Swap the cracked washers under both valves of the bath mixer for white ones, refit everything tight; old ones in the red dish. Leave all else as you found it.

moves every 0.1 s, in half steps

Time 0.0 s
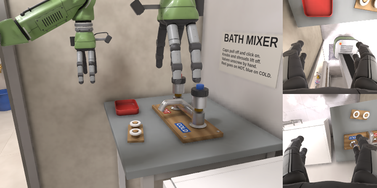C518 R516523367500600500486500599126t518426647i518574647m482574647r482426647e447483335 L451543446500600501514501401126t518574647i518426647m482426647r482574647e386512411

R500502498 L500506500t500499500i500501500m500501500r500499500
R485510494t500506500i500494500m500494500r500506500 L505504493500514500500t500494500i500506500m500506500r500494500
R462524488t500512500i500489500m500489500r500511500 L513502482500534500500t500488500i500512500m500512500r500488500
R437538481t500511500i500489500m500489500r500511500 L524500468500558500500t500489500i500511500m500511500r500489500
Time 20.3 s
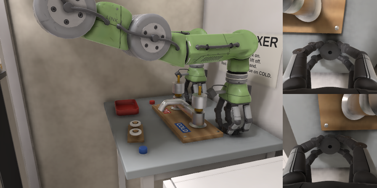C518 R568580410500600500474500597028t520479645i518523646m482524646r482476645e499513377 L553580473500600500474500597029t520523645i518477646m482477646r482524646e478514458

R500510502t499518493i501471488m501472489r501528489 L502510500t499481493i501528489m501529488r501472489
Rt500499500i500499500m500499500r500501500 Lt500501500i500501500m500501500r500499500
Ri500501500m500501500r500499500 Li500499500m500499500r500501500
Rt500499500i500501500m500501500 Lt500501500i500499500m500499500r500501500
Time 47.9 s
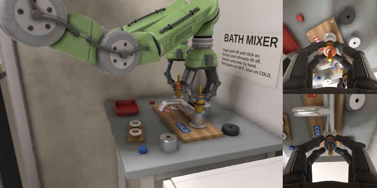C518 R543555417500600500597500524024t518480646i518520647m482520646r482480646e481521375 L533555456500600500597500477019t519517646i518482646m482485646r482516646e459519450

hold
hold
R500508500
hold
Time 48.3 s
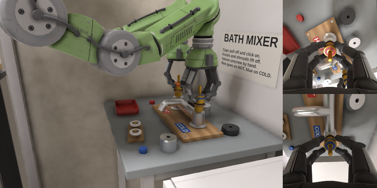C518 R543555417500600500597500524024t518480646i518520647m482520646r482480646e482521376 L533555456500600500597500478019t519517646i518482646m482485646r482516646e458519450

L502506500
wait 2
L500506500
hold
Rt500502500i500497500m500498500r500502500 Lt499500501i500501501m500502500r500499501
Rt500504500i500495500m500496500r500504500 Lt499497501i500503501m500504500r500497501
Rt500504500i500495500m500496500
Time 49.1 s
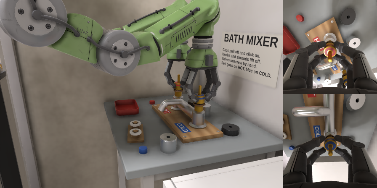C518 R543555417500600500597500524020t518482646i518518647m482519646r482482646e482521375 L533556456500600500597500478018t519516646i518483647m482486646r482515646e459519450

Rt500504500i500495500m500496500r500504500 Lt500501500i500505500m500499500r500495500
Rt500504500i500500499m500496500r500504500 Li500505500r500499500
Rt500504500m500496500 Lt500497499i500503499m500504499r500497499
Rt500499500m500501500r500504500 Lt500491497i500510495m500512496r500489495
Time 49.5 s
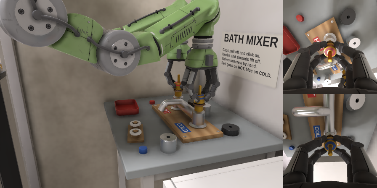C518 R543555417500600500597500524015t518486647i518517646m482515647r482486646e482521375 L533556456500600500597500478015t519517646i518486647m482486646r482514647e459519450

Rt500502499i500496499m500496499r500503499 Lt500486495i500517492m500519492r500482492
Rt500507497i500488496m500488495r500509496
Rt500510496i500485495m500485494r500512495 Lt499492497i500512495m500512495r500488495
R500504502500496500500 L502502498500496500500m500512495r500488495
